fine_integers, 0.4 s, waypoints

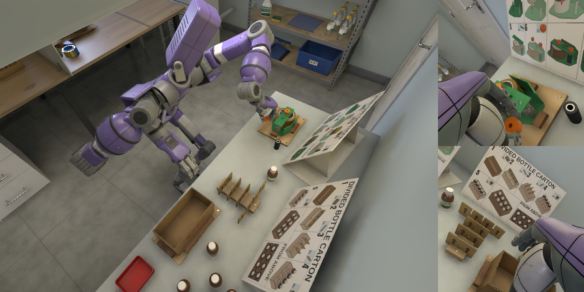R 410 -305 237, 0 0 -100, 100 0 0, 96, tips 15 -12 123, 21 106 124, 4 106 125, -13 107 122. L 505 137 130, 0 0 -100, -44 -90 0, 18, tips 13 -31 124, 25 -62 125, 6 -65 125, -10 -44 56. Base. Camera 794 -569 935, -38 46 -81, 80 60 -3
40959,-30550,23735,-22207,-22199,1,9600,1498,-1204,12306,2110,10565,12424,396,10633,12532,-1253,10668,12163,50478,13729,13029,30561,-7139,23,1756,1311,-3088,12374,2463,-6217,12501,583,-6470,12490,-993,-4368,5551,0,0,0

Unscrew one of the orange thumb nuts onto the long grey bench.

40962,-30526,23777,-22218,-22207,4,9600,1492,-1200,12307,2113,10562,12425,393,10631,12533,-1256,10666,12164,47644,10116,9952,24584,-19476,-5,258,1716,-5488,11474,2210,-4977,12085,561,-5320,12023,-991,-4374,5548,1,0,0
